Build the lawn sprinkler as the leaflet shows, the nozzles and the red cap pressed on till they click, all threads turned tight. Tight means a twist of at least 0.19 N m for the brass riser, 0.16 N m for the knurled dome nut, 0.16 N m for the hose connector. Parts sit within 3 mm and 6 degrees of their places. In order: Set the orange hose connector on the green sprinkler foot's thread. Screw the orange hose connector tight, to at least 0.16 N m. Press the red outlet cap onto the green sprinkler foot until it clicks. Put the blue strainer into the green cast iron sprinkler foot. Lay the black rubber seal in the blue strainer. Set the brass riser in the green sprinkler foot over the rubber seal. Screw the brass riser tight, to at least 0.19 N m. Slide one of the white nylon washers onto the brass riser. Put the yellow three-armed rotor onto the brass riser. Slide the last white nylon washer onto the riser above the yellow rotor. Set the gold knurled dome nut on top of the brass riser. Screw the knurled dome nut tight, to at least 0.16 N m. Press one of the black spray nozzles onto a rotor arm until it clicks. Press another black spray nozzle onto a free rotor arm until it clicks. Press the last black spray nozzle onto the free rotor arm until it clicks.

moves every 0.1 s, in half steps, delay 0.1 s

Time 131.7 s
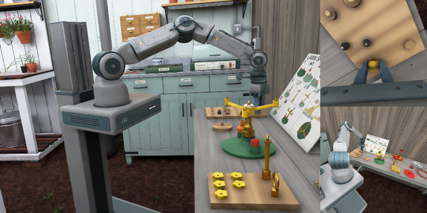C514 R606587534500600500557500582027e530490557

R478440455500458500500e484446483
R462448423500428500500e484436463
R452452399500406500500e483426444
R446450390498396501500
R446448388498392501500
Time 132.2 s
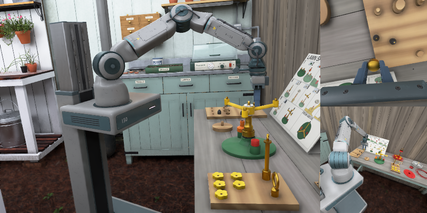C514 R598573517500600500507500600027e525473546

R446450388498392501500
R446450388498394501500e470438419
R446448388498394501500e466446421
R446450388498392501500e463450420
R446450388498392501500e460454417
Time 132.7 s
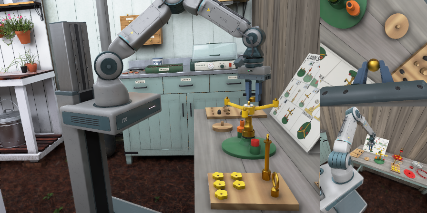C514 R584561489500600500423500564027e517457525

R446450388499392503500e459460420
R446448388499392503500e458466422
R446450390500394500500e457472425
R449454396500400500500e458478433
R459474420500422500500
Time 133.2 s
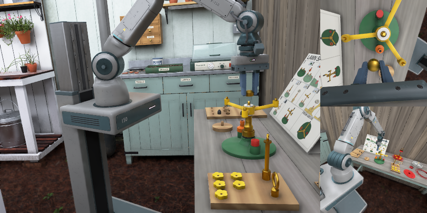C514 R570548461500600500403500476027e506449505

R473496448498448501500
R488506477498474501500
hold
R500500500500498500500
hold
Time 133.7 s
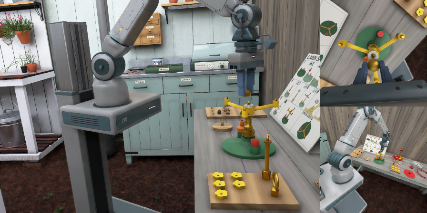C514 R566547451500600500416500446027e504448501

hold
R505512491
R511522484503500501500
R509522485
R504514494
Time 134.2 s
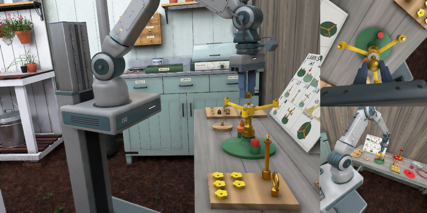C514 R567550450499600501416500445027e507451498

R500512500
R500516500
R499514498
hold
R500504500
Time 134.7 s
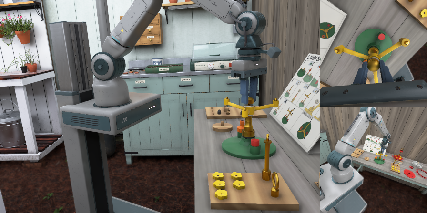C514 R567552449500600501416500445027e507452498

hold
R500504500500504500500
R500504500500528500500
R500504500500560500500
R500504500500592500500
R500504500500612500500
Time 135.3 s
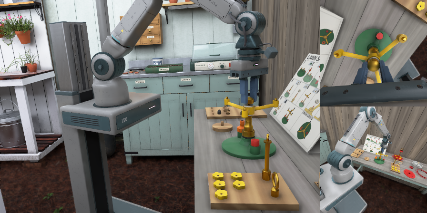C514 R567552449500600501405500470027e509452500

R500504500500622500500
R500504500500624500500
R500504500501626502500e526516535
R500504500501626502500
R498504501499626503500
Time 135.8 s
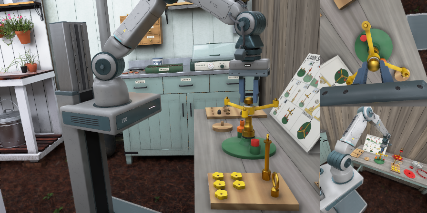C514 R567552449500600501427499569027e514455507

R498502501501626502500e525520533
R498502501501626502500
R498502501501624502500
R498502501501624502500e526526530
R498502501501626502500
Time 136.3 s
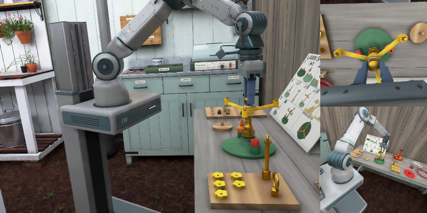C514 R567552449500600501527499596027e520460514

R498502501501626502500
R498502501501624502500e524532527
R498502501501624502500
R498502501501624502500
R498502501500624500500e524534525
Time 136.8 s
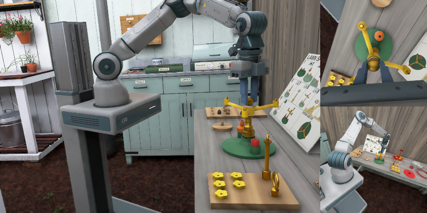C514 R567552449500600501598500520027e525467521

R498502501501624502500
R498502501501626502500
R498502501501622502500e521536519
R498502501499608503500
R498502501499586503500
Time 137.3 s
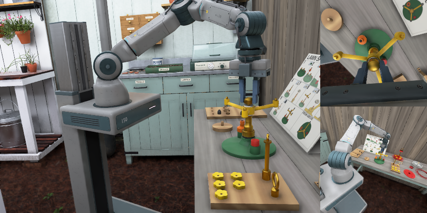C514 R567552449500600501564501424027e530476526

R500502500501552502500
hold
hold
hold
R500502500500470500510
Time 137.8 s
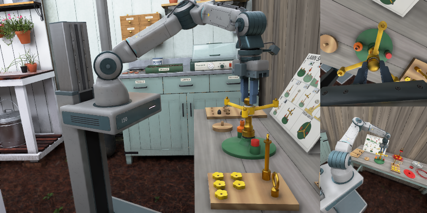C514 R567552449500600501538501407027e531477527

R500502500500438500500e493488494
R498500501501406502500
R500498500503388501500
R500498500502378499500e481466480
R499498498502376499500
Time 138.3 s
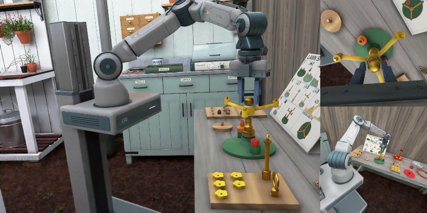C514 R567553449499600501588501453037e528471523

R501500502500374500500e481470482
R500498500500374500500
R498500501502374499500e478470479
R499498498502376499500
R500500500500376500500
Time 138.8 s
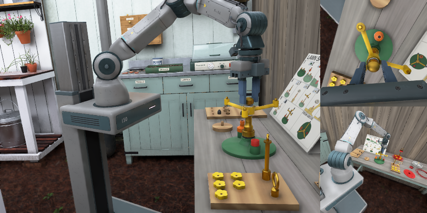C514 R567553449499600501582500558037e523464517

R500498500499376498500e476474475
R500500500502374499500
R500500500500374500500
R499500498500376500500e477480473
R498498501500376500500
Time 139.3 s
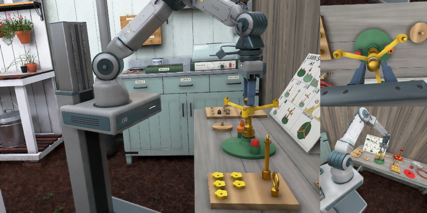C514 R567553449499600501486499599037e516457510

R500500500500376500500
R502500499502374499500e478484470
R500498500502376499500
R500500500500376500500
R500500500499376498500
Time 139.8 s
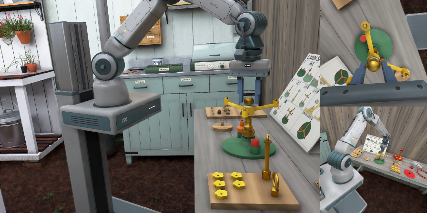C514 R567553449499600501405499532037e511453502

R500500500500378500500e480490474
R500498500500392500500
R500500500500418500485
R500500500502478499500
R500500500500540500500
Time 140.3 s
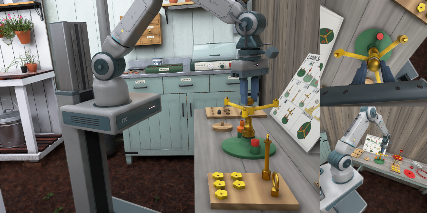C514 R567552449499600500415500447027e507452497

R500500500500590500500
R500500500500616500492
R500500500500626500500
R500500500500628500500e523512534
R500500500500628500500
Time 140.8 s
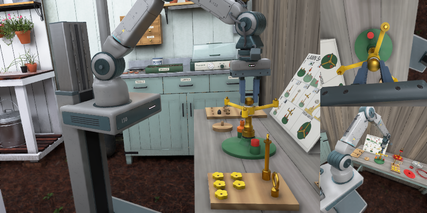C514 R567552449500600501405499530027e511454503

R500500500500628500500
R500500500500628500500e522516532
R500500500501628502500
R500500500499626503500
R498500501498626501500e525522533
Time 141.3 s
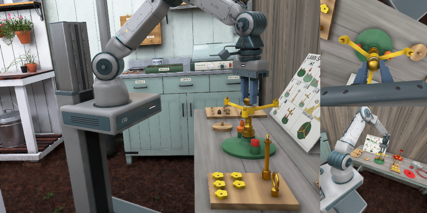C514 R567552449500600501486499599027e517458511

R498500501500628500500
R500500500500628500500
R498500501501628502500e526528530
R498498501499628503500
R498498501499628503500
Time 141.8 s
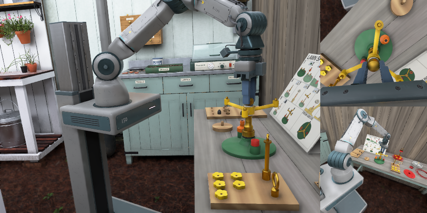C514 R567552449500600501583500555027e523464518

R498498501500626500500e524532525
R500498500498626501500
R500498500499628503500
R500498500501628502500e521536519
R500498500500624500500
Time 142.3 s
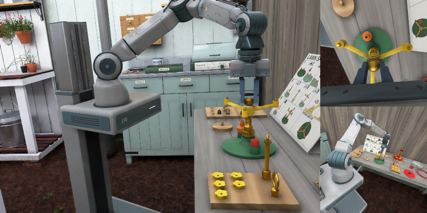C514 R567552449500600501586501449027e528472524

R500498500498610501500
R500498500500590500500e514526512
R500498500501554502500
hold
R500498500500502500500
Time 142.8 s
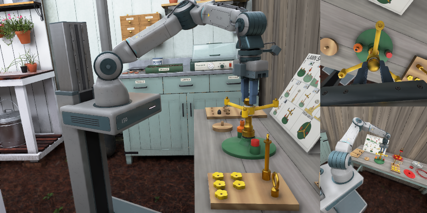C514 R567552449499600501528501404027e531478527

hold
hold
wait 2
R500498500500472500510
R500498500500442500500
R500498500502412499500
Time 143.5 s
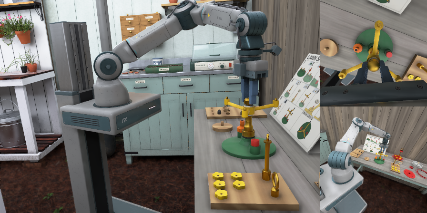C514 R568552449499600501540501408037e530476526

R499500498502394499500e485472485
R499500498500384500500
R498500501500382500500e483472486
R498500501500382500500
R499500498502382499500
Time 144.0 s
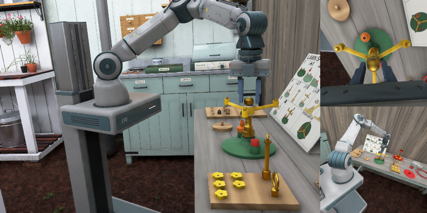C514 R567552449499600501598501479037e526468522

R500500500502382499500e479472476
R500500500500382500500
R501500502500382500500
R500498500500382500500e481476476
R499500498502382499500
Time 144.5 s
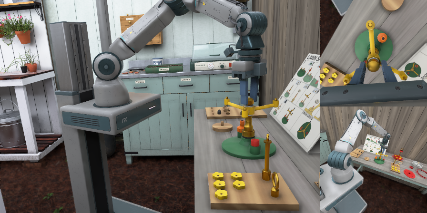C514 R567552449499600501567500574037e520461515

R498500501500382500500
R500500500500382500500e478480475
R500500500500382500500
R500500500502382499500
R500498500502382499500e479482472
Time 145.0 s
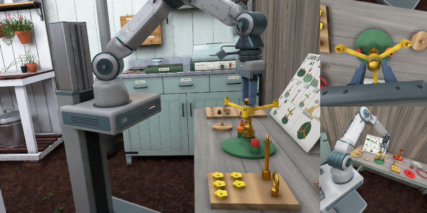C514 R567553449499600501470499596037e515456508

R500500500500382500500
R501500502500382500500
R500500500500382500500e479488472
R499500498500382500500
R500500500502382499500
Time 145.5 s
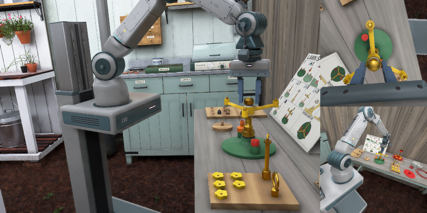C514 R567553449499600501403499523037e510453501

R500500500502384499500e480492474
R499500498499398498500
R501500502499424498485
R501500502500480500500
R497500499500538500500
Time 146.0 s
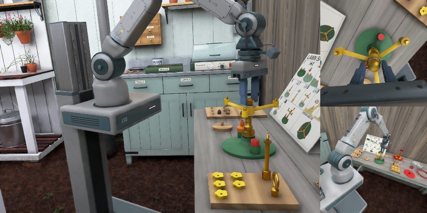C514 R567553449500600500418500442037e506452496

R500500500500584500500
R501500502500608500500
R500500500500618500500
R500500500500618500500
R500500500500620500500e522512530
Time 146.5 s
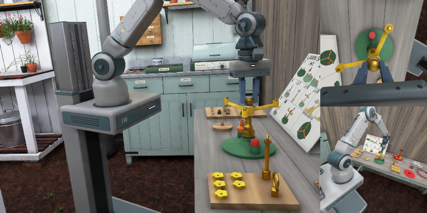C514 R567553449500600501402500520027e510453501

R500500500500620500492
R500500500500620500500
R500500500500618500500e523516529
R500500500501618502500
R500500500501620502500
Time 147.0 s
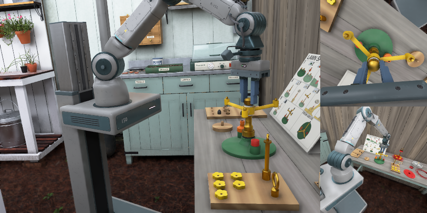C514 R567553449500600501468499595027e515457509

R500500500500620500500e523520529
R500500500500620500500
R500500500500618500500
R500500500500618500500e523526527
R500500500500620500500
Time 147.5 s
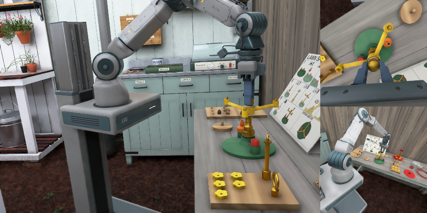C514 R567553449500600501566500575027e521462516

R500498500500620500500
R500498500500620500500e524528525
R500498500500620500500
R500498500499620503500
R500498500499618503500e520532522
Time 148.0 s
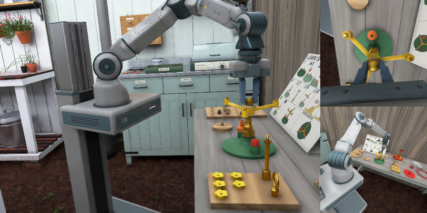C514 R567553449500600501598500479027e526469522

R500498500498618501500
R500498500498616501500e520534517
R500498500500604500500
R500498500500584500500
R500498500500550500500
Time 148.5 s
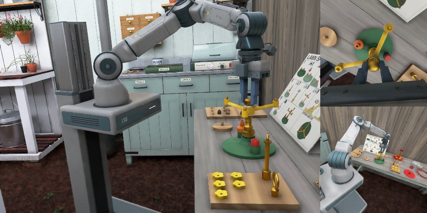C514 R567553449500600501537501407027e531476526

hold
hold
hold
R500498500500472500510e499498498
R500498500500440500500
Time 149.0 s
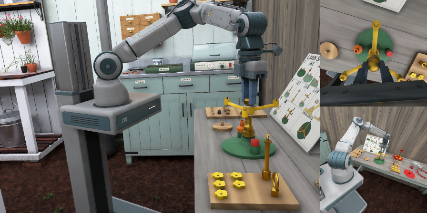C514 R567553449500600501524501403027e531476526

R500498500500410500500
R499500498500392500500e484472483
R499500498500384500500
R500500500502382499500
R499500503502380499500e482470479
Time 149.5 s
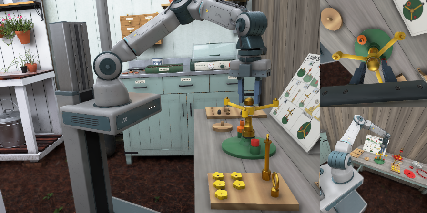C514 R568553449500600500590501455037e526469522

R499500498500380500500
R500502500500380500500
R500500500500382500500e478474475
R498498501500382500500
R501500502500380500500
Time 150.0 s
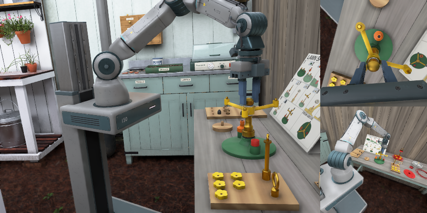C514 R567553449500600501583500555037e521462516

R500498500502380499500e480478474
R499500498502380499500
R500500500500382500500
R500500500500382500500
R498500501500380500500e480484474
